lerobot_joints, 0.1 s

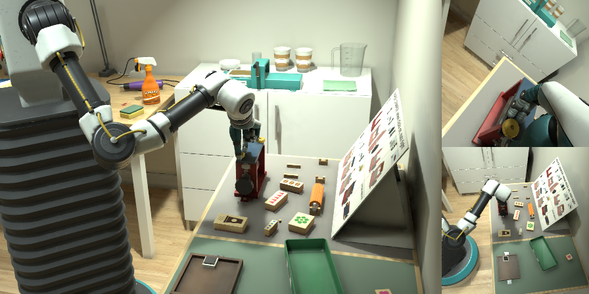R joints 10 39 106 65 -83 -39, 442 -325 136, -1 -1 -100, 61 79 -1, 27, tips 14 26 124, 24 68 125, 6 68 125, -10 43 56, -22 42 51. Torso joints 424. Base. Camera -114 -1438 728, 37 83 -42, 90 -42 -4
{"j1.pos": 9.6, "j2.pos": 39.2, "j3.pos": 105.6, "j4.pos": 65.5, "j5.pos": -83.1, "j6.pos": -38.9, "grip.pos": 28, "thumb_x.pos": 14.5, "thumb_y.pos": 25.7, "thumb_z.pos": 124.2, "index_x.pos": 23.9, "index_y.pos": 68.3, "index_z.pos": 124.9, "middle_x.pos": 6.3, "middle_y.pos": 67.8, "middle_z.pos": 124.6, "ring_x.pos": -10.2, "ring_y.pos": 42.5, "ring_z.pos": 56.0, "little_x.pos": -22.2, "little_y.pos": 41.7, "little_z.pos": 50.8, "t1.pos": 423.8, "forward.pos": 0.0, "left.pos": 0.0, "turn_left.pos": 0.0}

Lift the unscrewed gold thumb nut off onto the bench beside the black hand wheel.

{"j1.pos": 2.1, "j2.pos": 36.3, "j3.pos": 114.6, "j4.pos": 45.2, "j5.pos": -75.1, "j6.pos": -9.6, "grip.pos": 31, "thumb_x.pos": 14.4, "thumb_y.pos": 23.9, "thumb_z.pos": 124.2, "index_x.pos": 23.9, "index_y.pos": 68.6, "index_z.pos": 124.9, "middle_x.pos": 6.3, "middle_y.pos": 68.2, "middle_z.pos": 124.6, "ring_x.pos": -10.2, "ring_y.pos": 42.0, "ring_z.pos": 59.5, "little_x.pos": -21.6, "little_y.pos": 40.7, "little_z.pos": 53.8, "t1.pos": 423.8, "forward.pos": 0.0, "left.pos": 0.0, "turn_left.pos": 0.0}
